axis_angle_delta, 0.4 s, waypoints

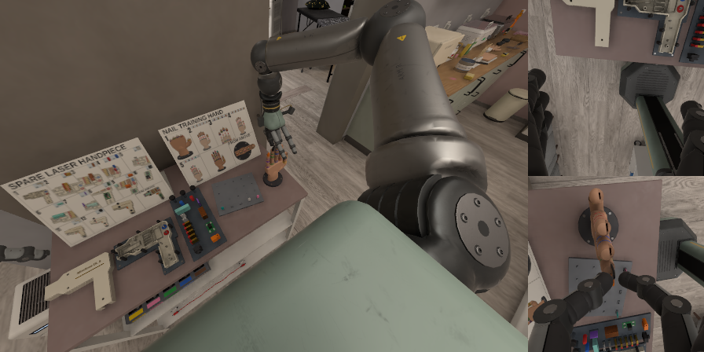R 527 -378 253, -16 0 -99, -99 2 16, 5, tips 0 -12 145, 23 102 129, 0 10 147, -23 100 132. L 427 339 390, 0 0 -100, 0 -100 0, 126, tips 0 76 145, 23 -74 147, 0 -74 147, -23 -74 147. Base. Head -35 53. Camera 116 -43 746, 49 -34 -80, -57 -82 0

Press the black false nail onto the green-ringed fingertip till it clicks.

right position: 0.0 0.0 -0.2; gripper: 0.0; thumb: 0.0 0.6 -0.1; index: 0.0 -0.1 0.1; middle: 0.0 -0.8 -0.2; ring: 0.0 0.3 -0.3
left position: 0.0 0.0 0.0; rotation: -0.11 -0.99 0.06 0.1
base: 0.0 0.0 0.0
